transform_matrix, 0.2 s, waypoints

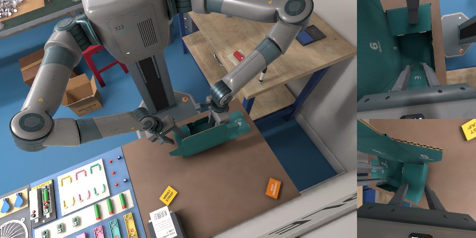R 487 -7 72, 8 39 -92, 1 -92 -39, 56. L 501 169 75, 0 -11 -99, -100 1 0, 44. Base. Camera 890 -40 999, -47 7 -88, 36 92 -12
right matrix: 0.996 0.008 0.084 0.487 -0.025 -0.922 0.387 -0.007 0.081 -0.388 -0.918 0.072; gripper: 0.056
left matrix: -0.009 -1.000 0.001 0.501 -0.994 0.008 -0.106 0.169 0.106 -0.002 -0.994 0.075; gripper: 0.044
base: 0.000 0.000 0.000

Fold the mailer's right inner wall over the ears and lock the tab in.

right matrix: 0.979 -0.011 0.205 0.475 -0.031 -0.995 0.092 -0.001 0.203 -0.096 -0.974 0.050; gripper: 0.057
left matrix: -0.005 -1.000 0.000 0.501 -0.995 0.005 -0.104 0.173 0.104 0.000 -0.995 0.068
